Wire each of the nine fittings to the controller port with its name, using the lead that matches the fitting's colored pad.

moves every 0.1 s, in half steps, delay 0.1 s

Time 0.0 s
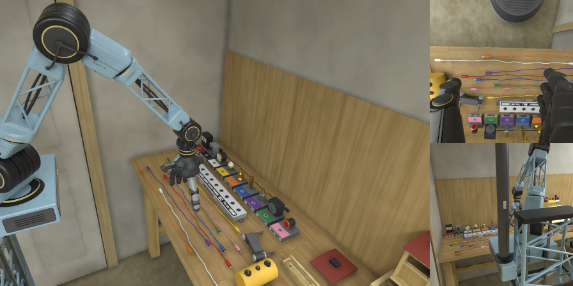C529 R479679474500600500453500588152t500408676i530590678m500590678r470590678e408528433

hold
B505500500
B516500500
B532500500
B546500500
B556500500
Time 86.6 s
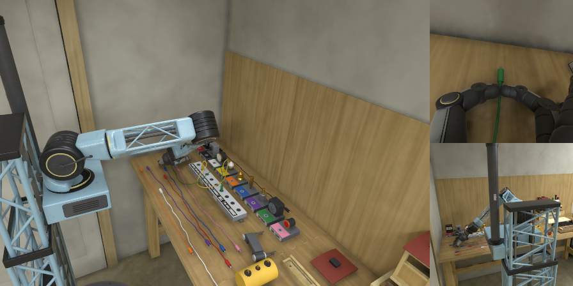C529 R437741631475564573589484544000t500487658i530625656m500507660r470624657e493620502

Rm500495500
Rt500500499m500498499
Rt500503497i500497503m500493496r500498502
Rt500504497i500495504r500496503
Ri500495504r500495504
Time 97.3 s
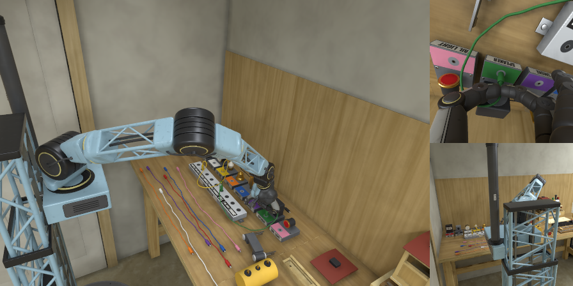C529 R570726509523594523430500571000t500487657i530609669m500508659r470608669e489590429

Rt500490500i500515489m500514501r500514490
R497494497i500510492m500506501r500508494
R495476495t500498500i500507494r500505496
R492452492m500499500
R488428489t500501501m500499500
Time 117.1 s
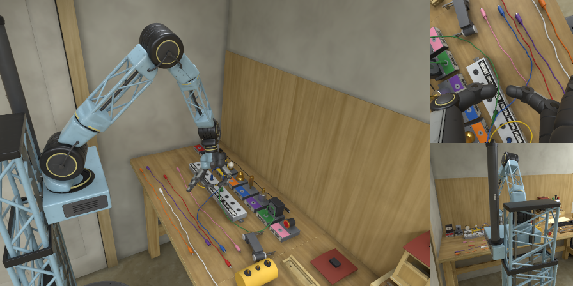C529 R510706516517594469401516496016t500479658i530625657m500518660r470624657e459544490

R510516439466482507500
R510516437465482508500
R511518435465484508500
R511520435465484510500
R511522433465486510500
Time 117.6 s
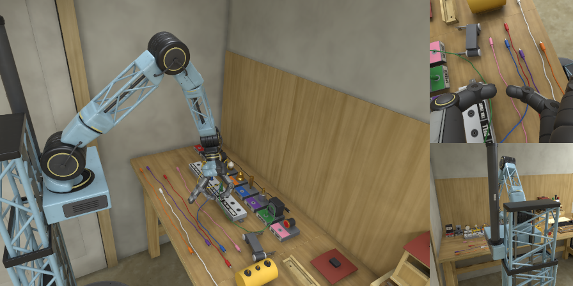C529 R513710499517583446403505477016t500479658i530625657m500518660r470624657e464552496

R513524427465486510500
R512530421466488513500
R512536423471492512500
R512544431475496509500
R507548450484498507500
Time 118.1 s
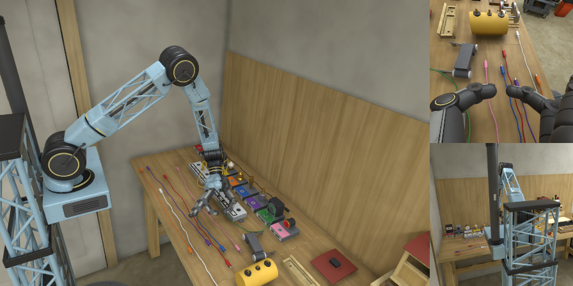C529 R516717480515567427406487469016t500479658i530625657m500518660r470624657e473565501

R504550472
R503538488
R498520498
hold
R498500500
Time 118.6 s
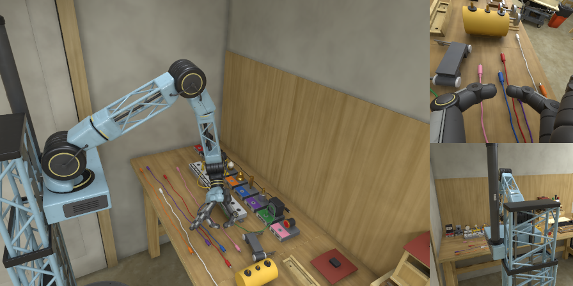C529 R517725475514564424407483469016t500479658i530625657m500518660r470624657e477572503

hold
hold
R500500498498498500500
R496510489497486497500
R494522480495472497500
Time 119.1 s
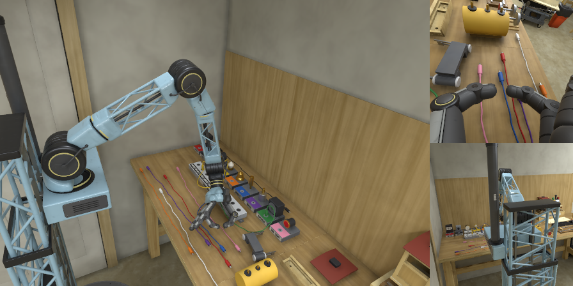C529 R517726474515563424407483468016t500479658i530625657m500518660r470624657e476572504

R491526475494464499500
R493524478496462499500
R493524478500462500500
R492528480504462501500
R492534480506470501500e508518502
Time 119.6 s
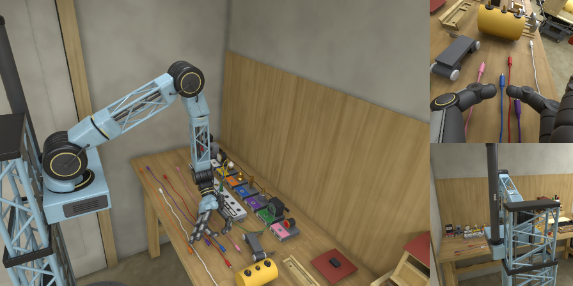C529 R516732468539561431421483441016t500479658i530625657m500518660r470624657e475575511

R494542482505478503500e517528496
R497540487e519532498
R497534495e514530503
R498520502500498500500e508520502
hold
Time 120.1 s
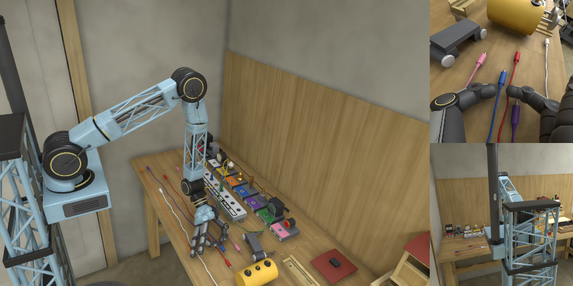C529 R515741466546563438430484431015t500480657i530625657m500518660r470625656e478581511

hold
hold
Rt500502501m500498500
Rt500505501m500495500
hold
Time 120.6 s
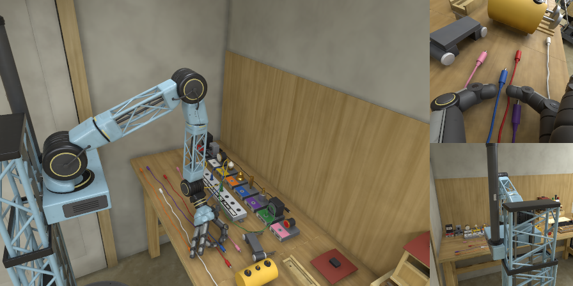C529 R515741466547564439430484430012t500481658i530625657m500517660r470625656e478581511

Rt500505500m500495500
Rt500504500m500495500
Rt500504500m500495500
Rt500504500m500495500
Rt500504500m500496500
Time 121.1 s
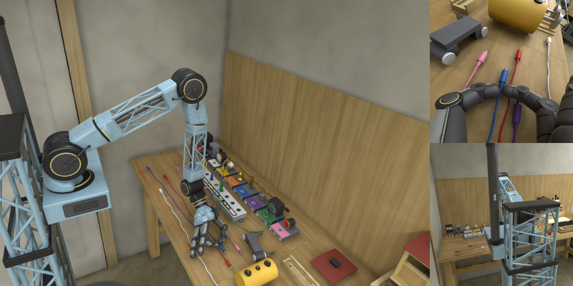C529 R515741466547564439430484430000t500486658i530625657m500509660r470625656e478581511

Rt500504500m500496500
Rt500505500m500500499
Rt500503498i500499501m500494497r500498502
Ri500498502r500496504
Rt500502498i500497502m500492497r500495505
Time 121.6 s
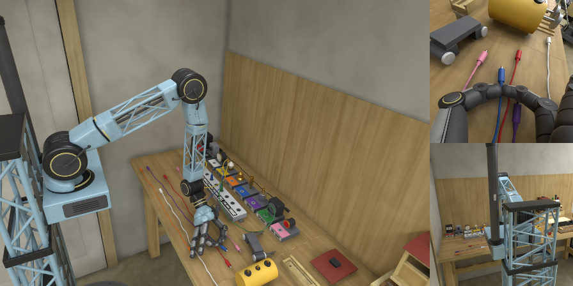C529 R515741466547564439430484430000t500488658i530624658m500508660r470625657e478581511

Rt500503498i500497503m500492496r500493506
R500502498t500504498r500496503
R500496498t500505497i500495504m500491495r500497502
R500490498i500497503r500496503
R500482498t500506496m500490494r500495504
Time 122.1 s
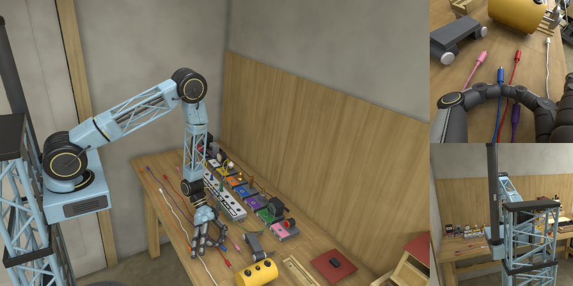C529 R515740466546564438431483430000t500488658i530618662m500507660r470620661e477580511

R500476500i500497502m500489493r500495504
R500468500t500507496i500498502r500495504
R500456500i500496503m500488493r500493505
R500440500t500508495i500495504m500487492r500493504
R500434500m500486491r500494504
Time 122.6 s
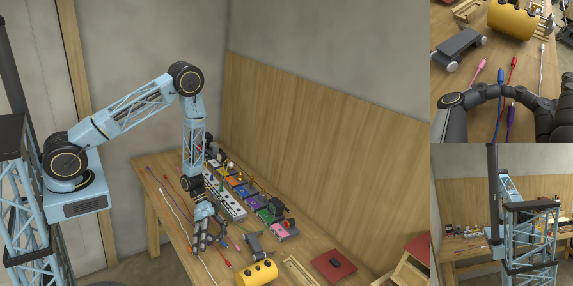C529 R515731466547563438430483430000t500488658i530615666m500507660r470610668e473571509

R500456500t500509495i500496503r500494504
R498484500i500499501m500485490r500494503
R500500500t500510494m500484490
Rm500483489r500496502
Ri500498501r500497502
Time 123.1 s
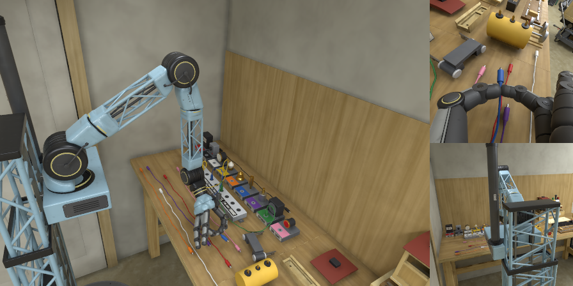C529 R515725466547563438430483430000t500488658i530612668m500507661r470602672e470566508

R501490504500502498500t500511493m500482488r500496502e500490490
R503460515505504497500t500512493i500499501r500496502e480458481
R504432528514506493500i500501499m500481487r500496502
R506424545523510489500r500497502
R510436556529516488500r500497501
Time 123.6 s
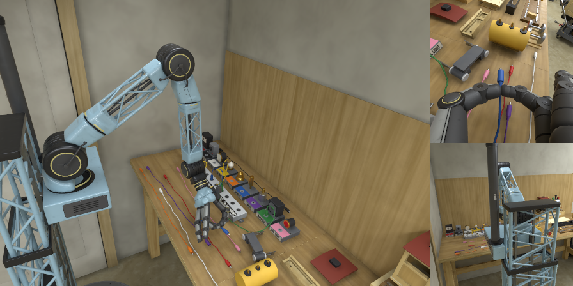C529 R515714471547566442427493432000t500488658i530608670m500507661r470597675e463554504

R512452562533518489500t500513491i500496502m500478485r500498501
R513462560533518489500t500514491m500478484r500499500
R511470560533518489500i500496502m500477484r500502499
R511476558535520492500t500515490i500497501m500476483r500504498
R512480556534520493500m500476482r500506497
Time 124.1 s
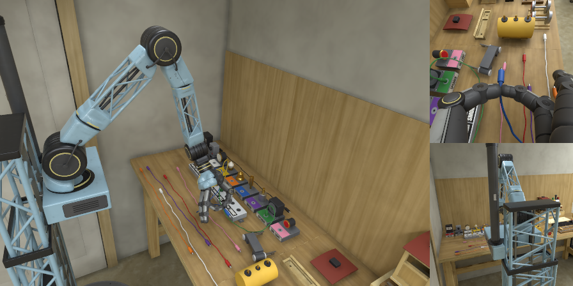C529 R518705487546577455417518447000t500488658i530603672m500507661r470597675e454542497

R513482552534520493500t500516489m500475481r500506497
R511484550534520495500i500501499m500474481r500505498
R511484550534520495500
R512486546534522495500t500517489m500473480
R512488546536522496500t500518488m500473479
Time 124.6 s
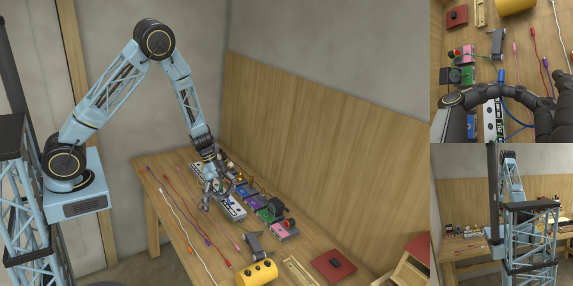C529 R521701500543586471411535471000t500488658i530603672m500507661r470604672e451537491

R512488546535520498500m500472478
R513488544533520499500t500518487i500500501m500471477r500499500
R511490542533522499500t500519487i500499501
R511490542535522500500t500519486m500470476r500499500e501492476
R511490541535522500500i500498501m500469475r500499501e501494476
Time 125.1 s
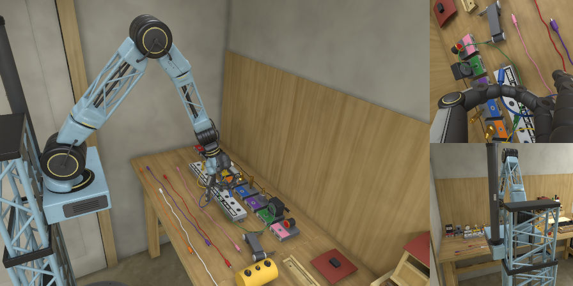C529 R524699512540591489409541501000t500489658i530602673m500507661r470602672e450535486

R511492540533522499500t500520486
R511494542533522501500t500520485i500498501m500468474r500498501
R511494543534522502500m500468473
R513494542534522502500t500521484i500498501m500467472r500498501
R510498539531520501500
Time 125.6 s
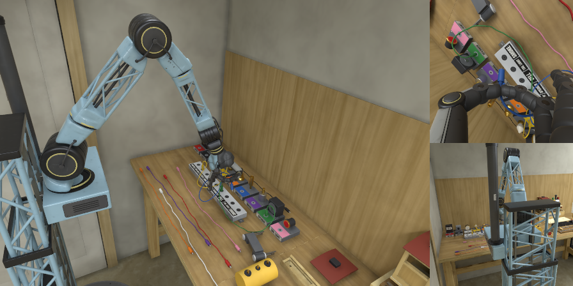C529 R527697523539592508412535531000t500489658i530600674m500507661r470600674e450534484

R507500534524516501500t500522483i500498501m500466471r500498501
R504500526518512502500
R506500520516510504500i500498501m500465470r500498501e483504547
R506502520516508502500t500523482i500498501m500465469e474506568
R505504534522512503500i500498501m500464468r500498501e477512573
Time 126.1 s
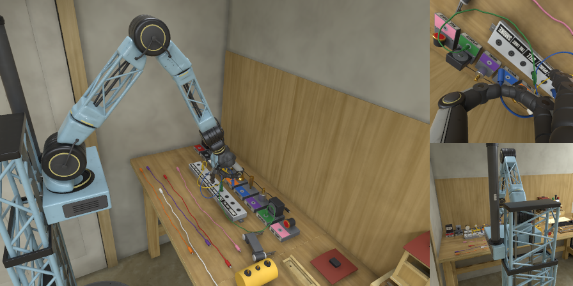C529 R528697530539590519415527546000t500489658i530598675m500507661r470598675e446535495

R512504548528520502500t500524482i500498501e491518559
R519512553532522503500t500524481i500498501m500463467r500498501e507526549
R518528555531522507500m500463466e525536536
R524544555531522507500i500498501r500498501
R531560552529522509500
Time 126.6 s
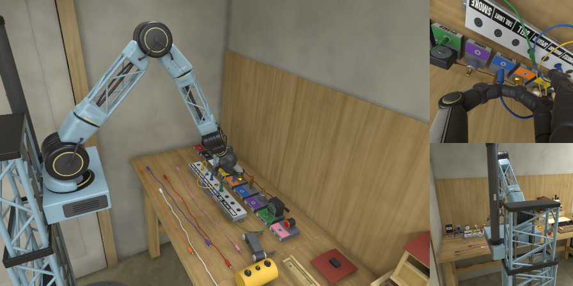C529 R532702543540585534425508566000t500489658i530596676m500507661r470596676e449543507

R537566543521514505500
R540564532510506502500
R534554522
R527544516
R516526510
